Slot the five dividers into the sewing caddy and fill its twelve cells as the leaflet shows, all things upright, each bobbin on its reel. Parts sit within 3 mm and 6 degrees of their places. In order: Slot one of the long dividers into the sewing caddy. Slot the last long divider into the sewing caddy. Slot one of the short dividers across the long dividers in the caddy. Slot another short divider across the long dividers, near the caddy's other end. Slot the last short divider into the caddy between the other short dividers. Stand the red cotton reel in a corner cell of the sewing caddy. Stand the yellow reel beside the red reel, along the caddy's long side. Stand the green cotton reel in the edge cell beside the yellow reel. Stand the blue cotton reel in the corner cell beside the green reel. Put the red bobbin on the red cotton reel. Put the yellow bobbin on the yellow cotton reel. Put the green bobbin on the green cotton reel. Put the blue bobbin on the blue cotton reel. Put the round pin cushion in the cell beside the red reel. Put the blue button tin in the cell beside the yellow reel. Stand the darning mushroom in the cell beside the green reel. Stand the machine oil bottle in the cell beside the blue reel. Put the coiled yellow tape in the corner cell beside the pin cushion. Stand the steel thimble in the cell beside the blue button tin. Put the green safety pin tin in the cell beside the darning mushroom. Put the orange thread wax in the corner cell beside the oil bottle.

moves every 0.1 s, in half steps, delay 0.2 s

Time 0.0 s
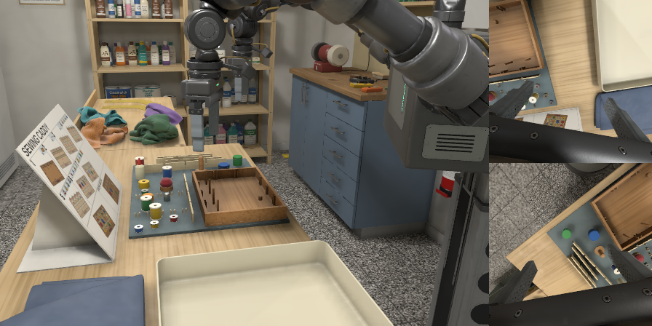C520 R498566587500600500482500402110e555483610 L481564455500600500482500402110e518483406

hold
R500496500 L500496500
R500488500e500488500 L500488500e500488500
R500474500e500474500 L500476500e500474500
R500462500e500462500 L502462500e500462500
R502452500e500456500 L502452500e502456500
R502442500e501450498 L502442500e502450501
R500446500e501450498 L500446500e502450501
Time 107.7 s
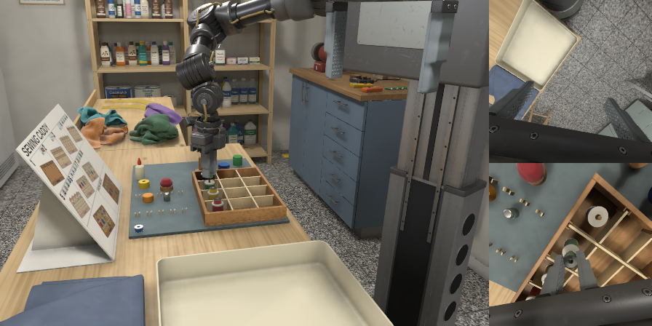C520 R476611526499600499549501587020e472511580 L535520364500600500560500420110e596439358

R500506500
R500510502
R500512502
R500512500
R500512500
R500510500
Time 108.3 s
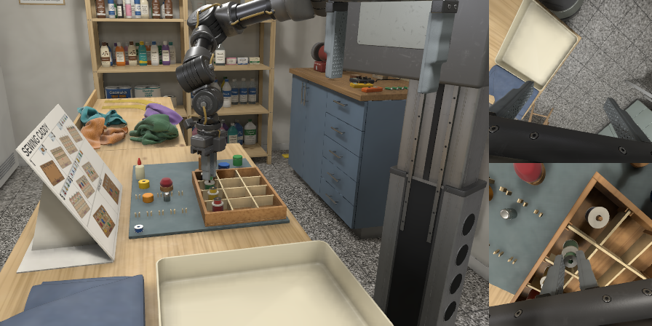C520 R475613526499600499549501587020e472511579 L535520364500600500560500420110e596439358

R500508500
R500506500
hold
hold
R500502500500500500511
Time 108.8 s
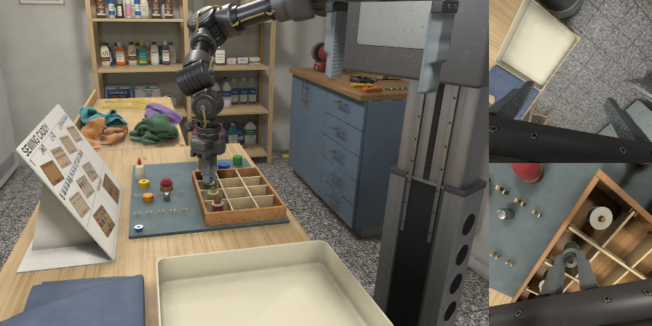C520 R475615526499600499549501587020e472513579 L536520364500600500560500420110e596439358

hold
hold
hold
R500490500
R500472500
R491460488
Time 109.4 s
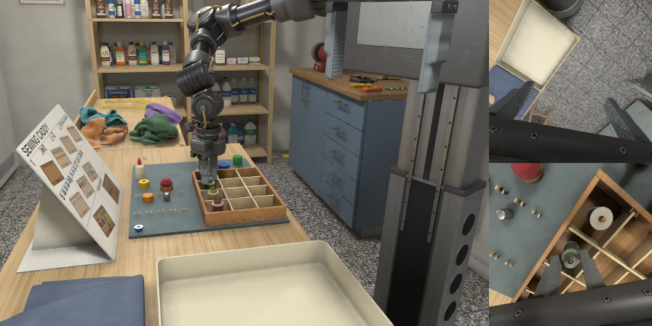C520 R475615526499600500549501587031e472513579 L535520364500600500560500420110e596439358

R477462465
R457474439
R442488418
R433502406502500500506e466508406
R430510404
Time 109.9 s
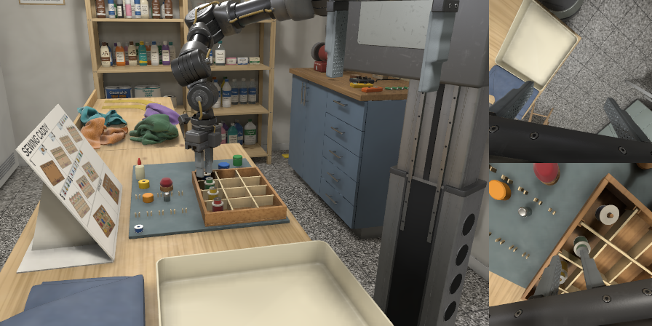C520 R471608521499600499549501587031e470511575 L536520365500600500560500420110e596439358

R430514402
R432518404
R435522405
R433526406
R436530411
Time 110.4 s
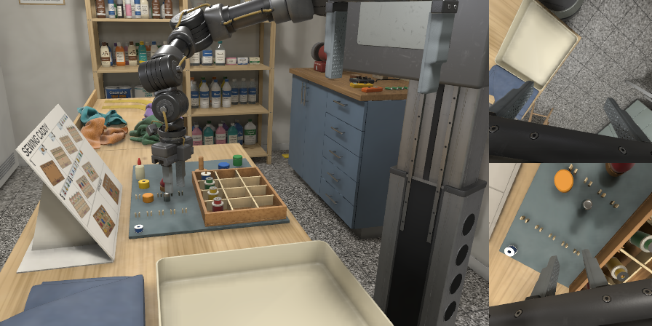C520 R454610497500600500549500587037e463514550 L535520364500600500560500420110e596439358

R443530422
R456528439
R471524460
R484518479
R494510493
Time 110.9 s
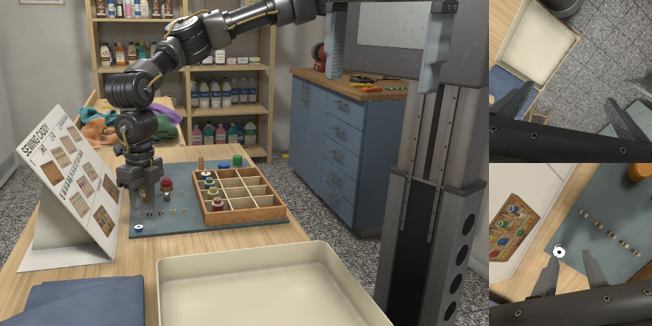C520 R439617476500600500549500587037e464519523 L535520364500600500560500420110e596439358

hold
hold
hold
R500512500
R500522500500498500500
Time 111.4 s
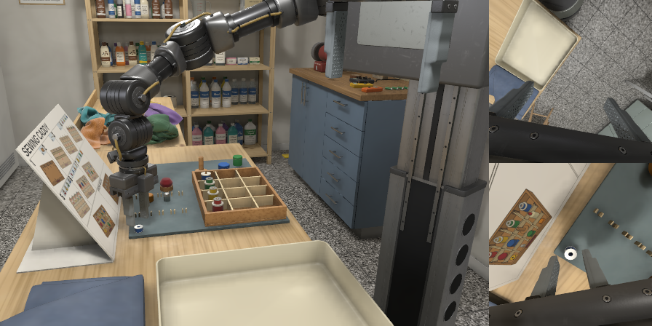C520 R437619473500600500549500587037e466520518 L535520365500600500560500420110e596439358

R500528500
R500524500500500500500
R500516500
R500508500
hold
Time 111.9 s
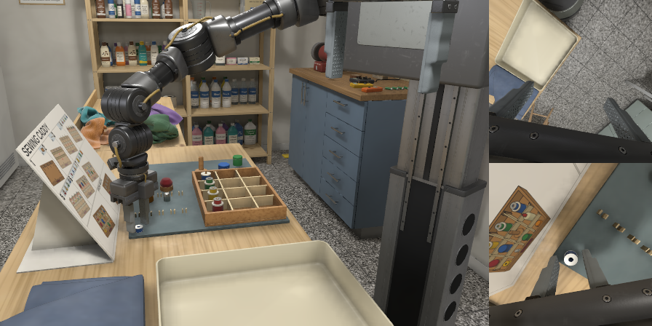C520 R437624473500600500548500588037e468523515 L535520364500600500560500420110e596439358

hold
R502500500500500500463
hold
hold
hold
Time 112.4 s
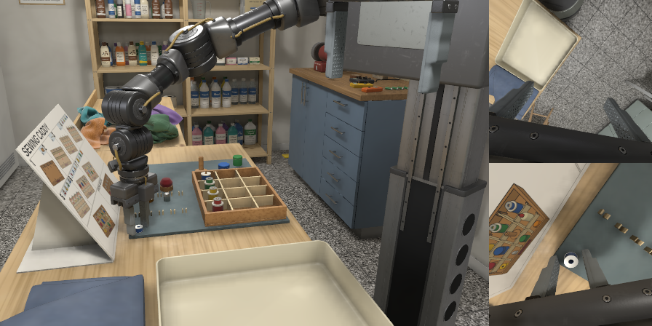C520 R437625473500600500548500588032e468524515 L535520364500600500560500420110e596439358

R500496502
R501484506
R506470515
R519460541
R532458568e475468603
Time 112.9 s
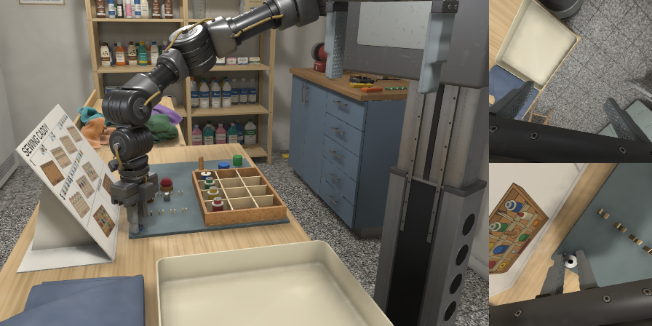C520 R437624474500600500548500588020e467523516 L535520364500600500560500420110e596439358

R541462589
R548468599
R551474603
R550478601
R550482601
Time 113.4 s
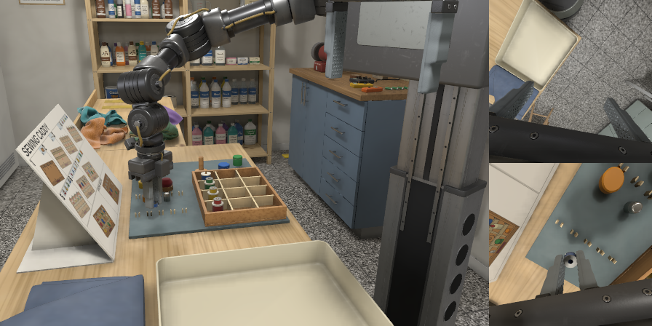C520 R445615490499600500548501588020e463517540 L535520365500600500560500420110e596439358

R551486603
R551488605
R551488603
R551492605
R549494601
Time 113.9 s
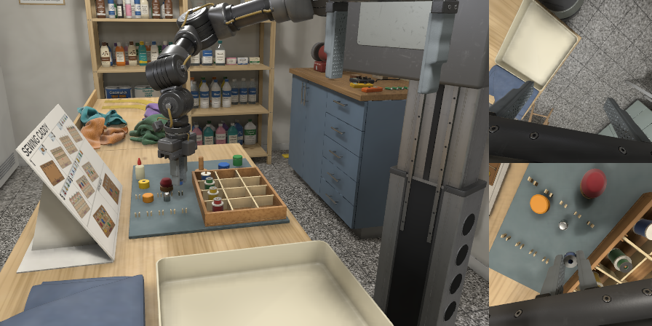C520 R456611513499600500548500588020e467512568 L535520364500600500560500420110e596439358

R544498592
R538502577
R529508557
R518510537
hold
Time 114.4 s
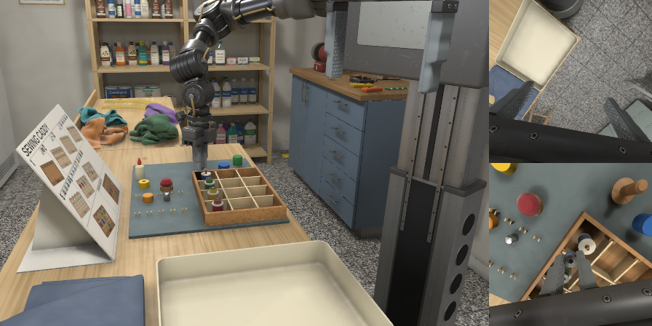C520 R469609539500600500548500588020e477506589 L536520365500600500560500420110e596439358

R501502504
R500500500
hold
hold
R502504501
R500508502
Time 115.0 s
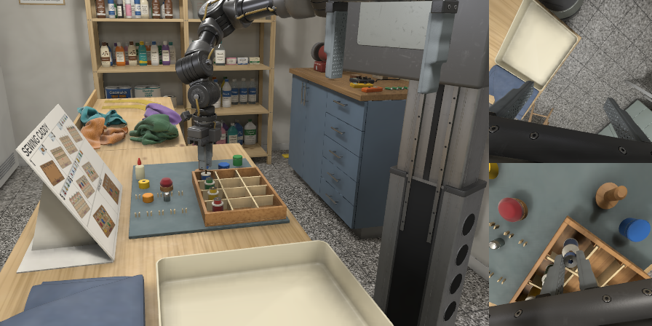C520 R471611544500600500548500588020e479505593 L535520364500600500560500420110e596439358

R500512502e497500497
R500512500e494498493
R500512500e497502495
R500510500
R502510500
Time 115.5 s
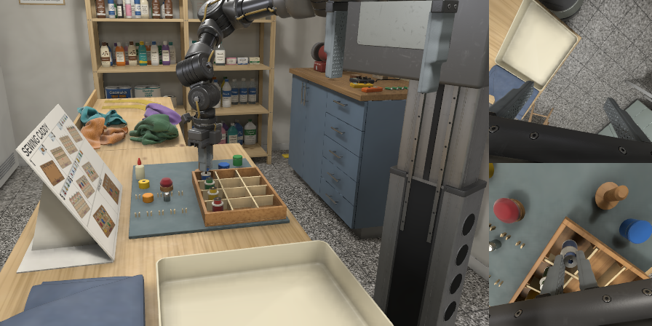C520 R472613544500600500548500588020e479505592 L535520364500600500560500420110e596439358

R500508500
hold
hold
R500500500500500500511
hold
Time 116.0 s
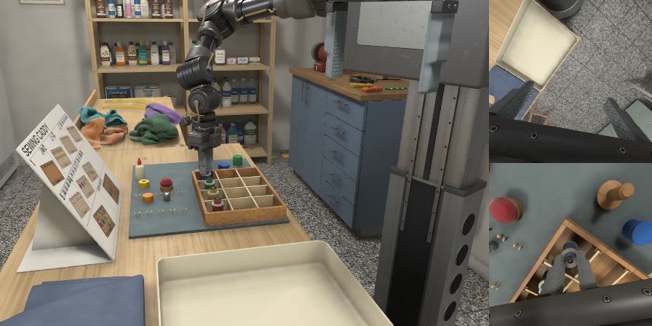C520 R472615544500600500548500588020e479506591 L535520364500600500560500420110e596439358

hold
hold
R502498500
R500482500
R496466499
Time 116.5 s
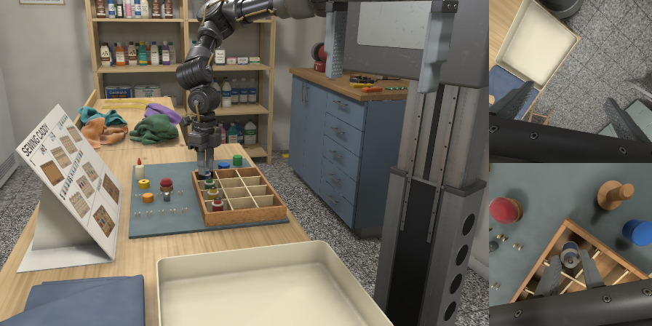C520 R471615544500600500548500588031e479506591 L535520364500600500560500420110e596439358

R473460492
R447468485
R416484478
R398500474500500500524
R398514474
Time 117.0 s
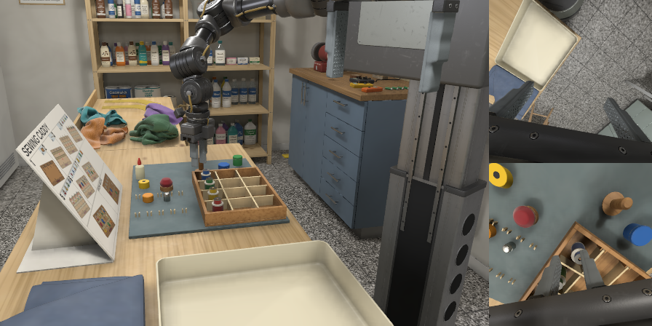C520 R465608542500600500548500588031e478504592 L536520365500600500560500420110e596439358

R412522477
R438524485
R465522490
R487514497
hold
